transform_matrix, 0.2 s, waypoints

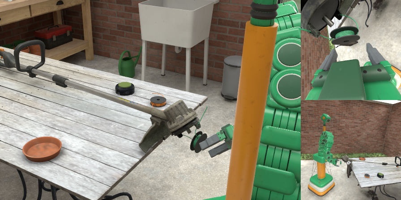R 456 -3 810, 19 82 -54, 45 -56 -70, 94. Camera -594 475 1574, 87 -22 -44, -24 -97 0
matrix: 0.874 0.446 0.194 0.456 0.106 -0.564 0.819 -0.003 0.475 -0.695 -0.540 0.810; gripper: 0.094

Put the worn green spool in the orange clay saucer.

matrix: 0.841 0.467 0.273 0.458 0.024 -0.537 0.843 -0.001 0.541 -0.702 -0.463 0.814
